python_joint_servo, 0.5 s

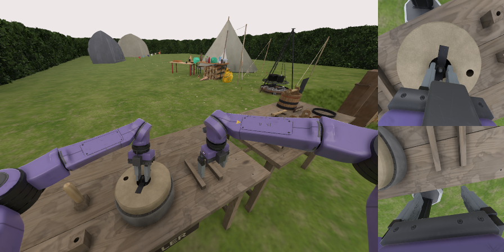R joints 130 32 61 101 93 95 3, 478 -109 194, 1 0 -100, 43 -90 0, 94. L joints 101 39 83 88 63 132 -6, 486 182 139, -32 5 -95, 15 99 0, 29. Torso joints 674. Base. Camera 140 -3 612, 85 -3 -53, -4 -100 0
right.servo_j([2.270, 0.553, 1.069, 1.764, 1.622, 1.665, 0.058])
right.gripper.move(0.094)
left.servo_j([1.758, 0.678, 1.451, 1.540, 1.096, 2.296, -0.110])
left.gripper.move(0.029)
torso.move(0.674)
base.move(0.000, 0.000, 0.000)

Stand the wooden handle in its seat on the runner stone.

right.servo_j([2.269, 0.550, 1.069, 1.762, 1.622, 1.666, 0.058])
left.servo_j([1.937, 0.914, 1.422, 1.678, 1.063, 2.331, -0.224])
